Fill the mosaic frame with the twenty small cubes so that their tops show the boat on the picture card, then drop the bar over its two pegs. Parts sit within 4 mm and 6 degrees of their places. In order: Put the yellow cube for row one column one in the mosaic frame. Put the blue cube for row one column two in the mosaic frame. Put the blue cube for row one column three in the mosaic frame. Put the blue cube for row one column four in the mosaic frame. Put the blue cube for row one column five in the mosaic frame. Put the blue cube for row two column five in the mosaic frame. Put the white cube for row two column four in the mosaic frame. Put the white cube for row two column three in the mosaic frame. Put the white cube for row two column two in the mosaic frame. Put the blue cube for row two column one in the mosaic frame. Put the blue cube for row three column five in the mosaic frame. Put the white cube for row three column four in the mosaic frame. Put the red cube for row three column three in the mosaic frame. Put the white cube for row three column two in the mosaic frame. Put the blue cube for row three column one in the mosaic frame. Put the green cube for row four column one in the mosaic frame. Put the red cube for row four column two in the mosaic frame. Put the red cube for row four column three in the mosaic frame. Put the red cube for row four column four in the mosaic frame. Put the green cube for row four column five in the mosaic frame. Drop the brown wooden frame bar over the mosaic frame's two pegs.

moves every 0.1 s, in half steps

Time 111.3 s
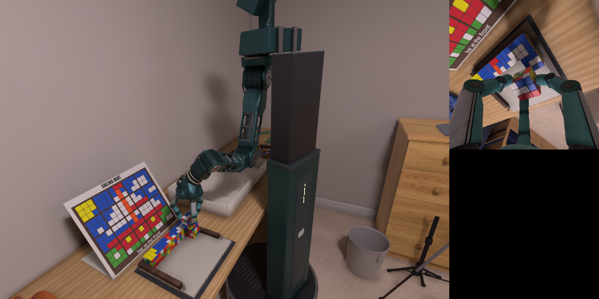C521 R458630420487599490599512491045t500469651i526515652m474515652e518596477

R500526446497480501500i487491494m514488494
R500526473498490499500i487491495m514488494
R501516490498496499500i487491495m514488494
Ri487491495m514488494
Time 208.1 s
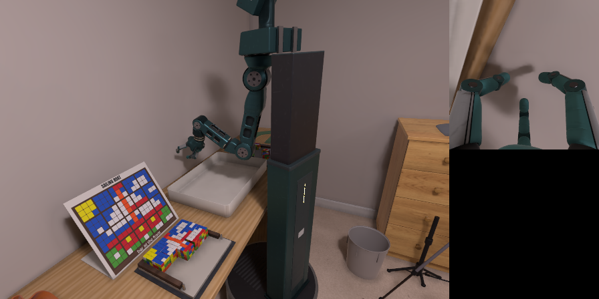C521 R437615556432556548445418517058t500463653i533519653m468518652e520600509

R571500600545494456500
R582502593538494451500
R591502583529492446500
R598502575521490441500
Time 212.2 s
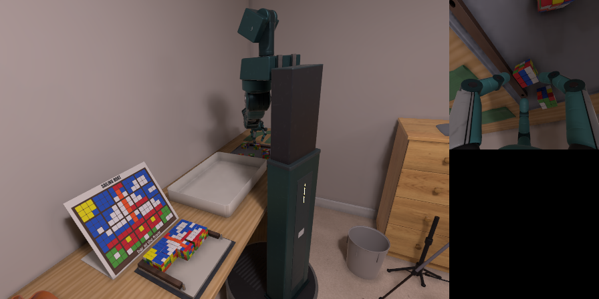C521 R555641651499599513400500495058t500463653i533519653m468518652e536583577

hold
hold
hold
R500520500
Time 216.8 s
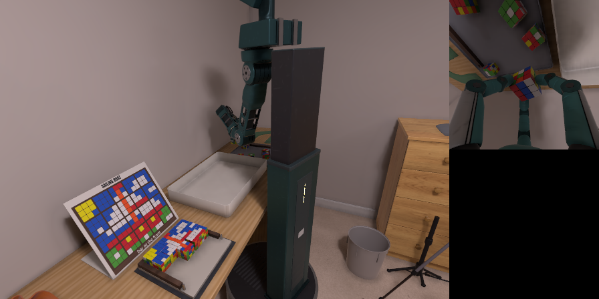C521 R509619608499590543401506486045t500470652i526515652m473516652e522590529

R394494423537512522500m516489493
R393494428536516532500m516489493
R391494432533518542500i486491495m516489494
R389494433530520551500i486491495m516489494
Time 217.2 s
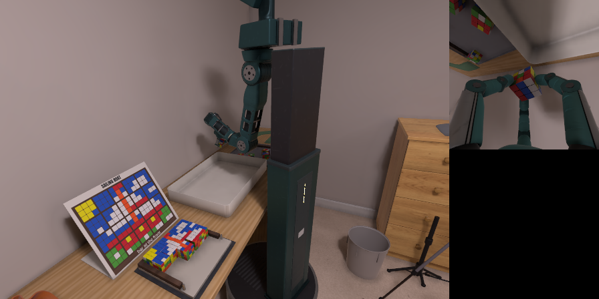C521 R485617593485574566401483497045t500470652i526515652m473516652e523594515

R390494430521522559500m516489493
R393496426511522564500m516489493
R399496420499518569500m516489493
R406496412488516570500i486491494m516489493
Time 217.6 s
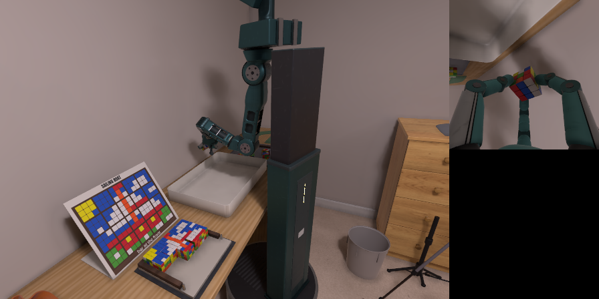C521 R462616576465558574421440509045t500470652i526515652m473516652e524594509

R417496405477516566500i486491494m515489493
R426498397466514563500m515489493
R438498390457512558500m515489493
R451498384448512551500m515489493
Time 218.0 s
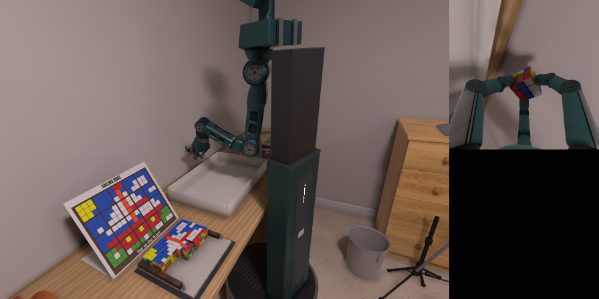C521 R449616556450556566451418531045t500470652i526515652m473516652e527595505

R465500378441512542500m515489493
R481500374435512532500m515489493
R497502375433514521500m515489493
R512504376432516510500m515489493
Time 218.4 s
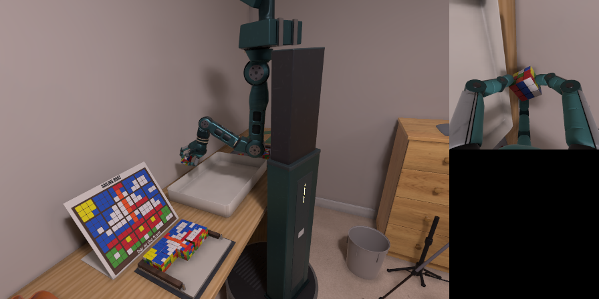C521 R445616525441569541477437574045t500470652i526515652m473516652e532595504

R528506379432518495500i486491494m515489493
R541506383434522483500i486491494m515489493
R556508390440526471500i486491495m515489494
R567510395446528460500i486491495m515488494
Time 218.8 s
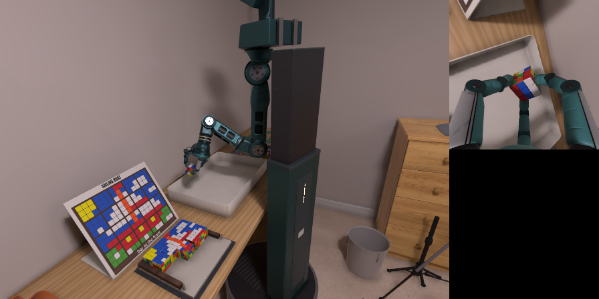C521 R456618500458590514487479597045t500470652i526515652m473516652e535595503

R573512401457530449500i486491494m515488493
R576514405469532440500i486491494m515488493
R569514400483532434500i486491494m515488493
R555512392500530433500i486491494m515488493
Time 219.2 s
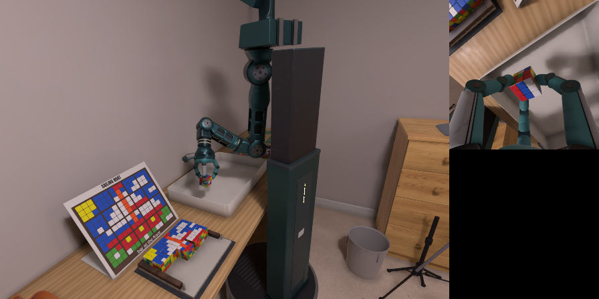C521 R473621478502600502506498600045t500470652i526515652m473516652e532595503

R528506383510522442500i486491494m515488493
R498500374513514460500i486491494m515488493
R474496368510506480500i486491494m515488493
R462498368504500493500i486491494m515488493
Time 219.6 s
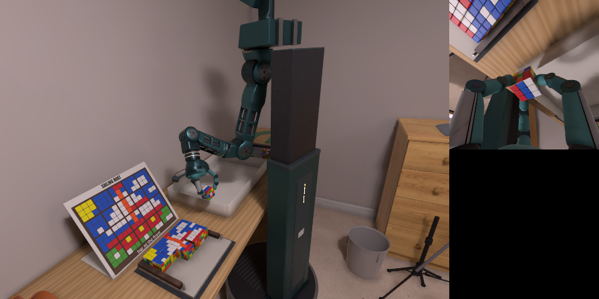C521 R473622451527596510512486598045t500470652i526515652m473516652e514592493

R459500372498496499500i486491494m515488493
R458500374494496505500i486491494m515488493
R461500372493494510500i486491494m515488493
R463504373490494512500i486491494m515488493
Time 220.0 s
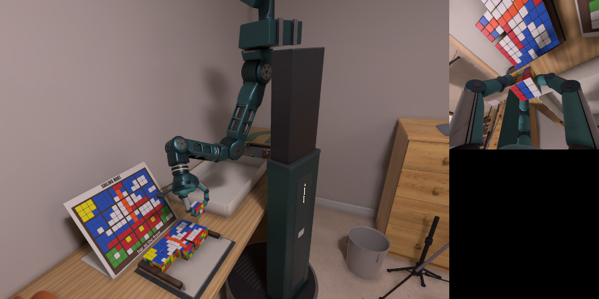C521 R465622424523597509507489599045t500470652i526515652m473516652e503585478

R467510372488494511500i486491494m515488493
R469518371488494511500i486491494m515488493
R476524383488494511500i486491494m515488493
R483528402489496509500i486491494m515488493
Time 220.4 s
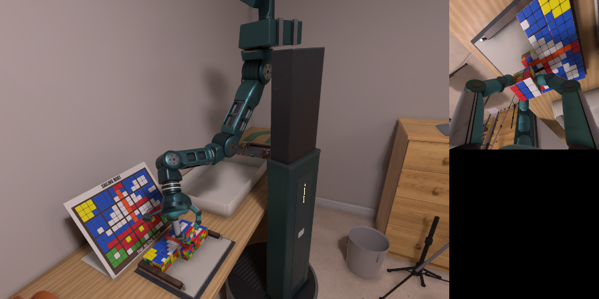C521 R459627399516599503502496600045t500470652i526515652m473516652e496575464

R488534431489498507500i486491494m515488493
R492536460i486491494m515488493
R495528484i486491494m514488493
Ri486491494m514488493
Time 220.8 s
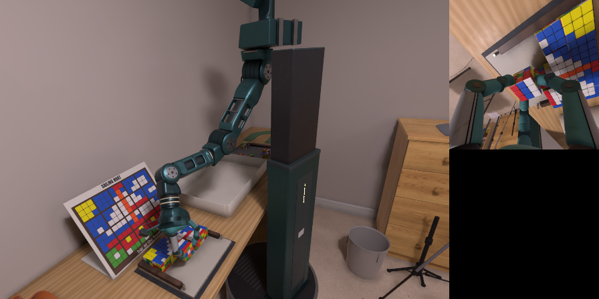C521 R458634391514599500502499600045t500470652i526515652m473516652e494569457

Ri486491494m514488493
Ri486491494m514488493
Ri486491494m514488494
Ri486491494m514488494
R500500500i486491494m514487494
Ri486491494m514487494
Ri486490494m514487494
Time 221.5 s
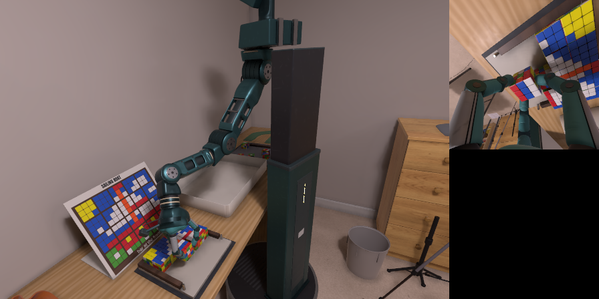C521 R458634391514599500502500600045t500470652i526515652m473516652e494570458

R497502495500498500500i486490494m514487494
R493506487500496500500i486490494m514487493
R495514488i486490494m514487493
R498526493i486491494m514487494
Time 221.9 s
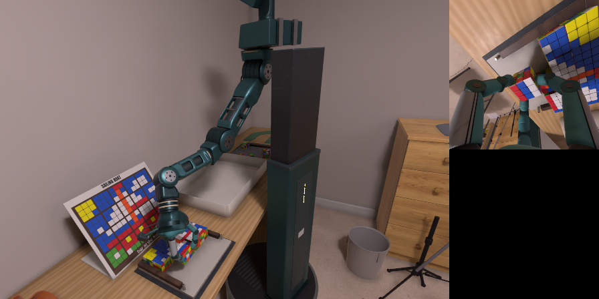C521 R457636389514599500500500600045t500470652i526515652m473516652e492566455

R503534503i486491494m514487494
R508538515i486491494m514487494
R510536516i486491494m514487494
R505530510t500512496i487491495m514488495
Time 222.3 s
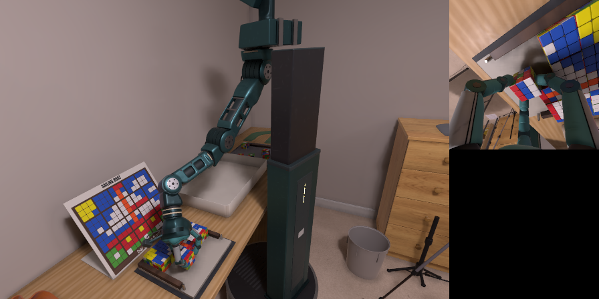C521 R458644391514599500500500600045t500470652i526515652m473516652e492567456

R501520503t500506498i494496498m507494498
R500512500t500499500i500500501m500500499
Ri501501500m499500500
R499502502500498500500t500499500i502501500m499501500
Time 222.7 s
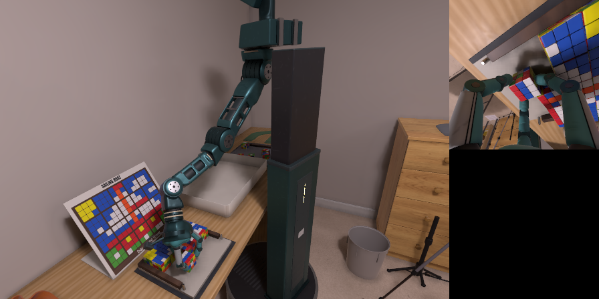C521 R459646391514599500500500600047t500468652i526515652m471517652e492566455

R497484501t500499500i503502500m499501500
R497458501t500498500i504502500m498501500
R515456492t500498500i503502500
R541474475t500498500
